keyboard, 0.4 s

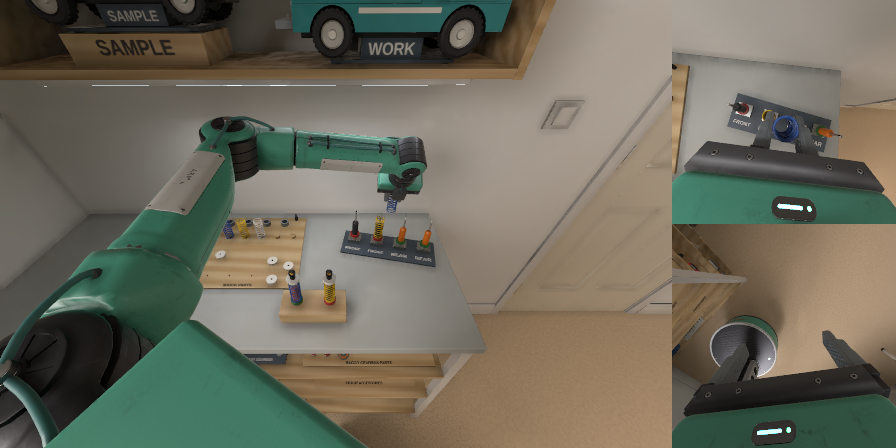R 550 517 6, 0 100 0, 86 0 -51, 110. L 171 444 621, 4 87 49, 100 0 -9, 28. Base. Head 31 41. Camera 661, 0 66 75, 100 0 0

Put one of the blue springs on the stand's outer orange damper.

L> d95 f2 s13 e1 x28
